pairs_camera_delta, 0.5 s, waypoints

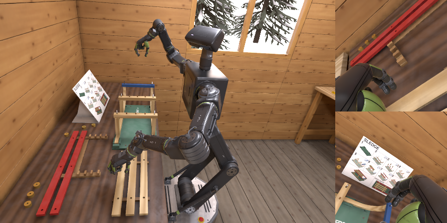R -178 -400 1425, -7 87 48, -99 -10 3, 34, tips 15 22 125, 24 71 126, 6 72 126, -10 40 66, -22 39 60. L -234 294 1008, -8 88 48, 99 3 13, 39, tips 15 -20 125, 24 -74 125, 6 -74 125, -10 -40 66, -21 -39 59. Base. Camera 831, 7 -87 -48

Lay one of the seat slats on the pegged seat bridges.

R: position x=+0 y=+0 z=+0 grip=+1 thumb thumb_x=+0 thumb_y=+0 thumb_z=+0 index index_x=+0 index_y=+0 index_z=+0 middle middle_x=+0 middle_y=+0 middle_z=+0 ring ring_x=+0 ring_y=+0 ring_z=+0 little little_x=+0 little_y=+0 little_z=-1 | L: position x=-2 y=+40 z=+26 rotation rx=+0.0 ry=-0.1 rz=+0.0 grip=+1 thumb thumb_x=+0 thumb_y=+0 thumb_z=+0 index index_x=+0 index_y=+0 index_z=+0 middle middle_x=+0 middle_y=+0 middle_z=+0 ring ring_x=+0 ring_y=+0 ring_z=-1 little little_x=+0 little_y=+0 little_z=+0 | base forward=+0 left=+0 turn_left=+0.0
